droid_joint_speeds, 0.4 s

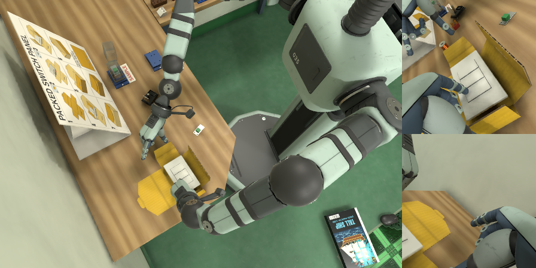R joints 90 24 58 89 2 16 -58, 575 28 78, 11 43 -90, 84 45 31, 60, tips 13 -10 103, 13 89 104, 5 37 62, -9 34 55. L joints 112 16 1 81 -28 -31 -60, 509 187 41, -24 4 -97, -41 90 14, 59, tips 12 11 103, 13 -85 105, 5 -37 63, -8 -34 56. Torso joints 741. Base. Camera 568 332 947, -16 -33 -93, -95 31 5

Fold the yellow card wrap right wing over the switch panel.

[-0.18, -0.08, -0.19, -0.42, -0.34, -0.61, -0.43, 0.24, 0.000, 0.000, 0.000, 0.000, 0.000, 0.000, 0.000, 0.000, 0.000, 0.000, 0.000, 0.000, -0.02, 0.00, 0.00, -0.02, 0.00, 0.01, 0.00, 0.45, 0.000, 0.000, 0.000, 0.000, 0.000, 0.000, 0.000, 0.000, 0.000, 0.000, 0.000, 0.000, 0.008, 0.000, 0.000, 0.000]
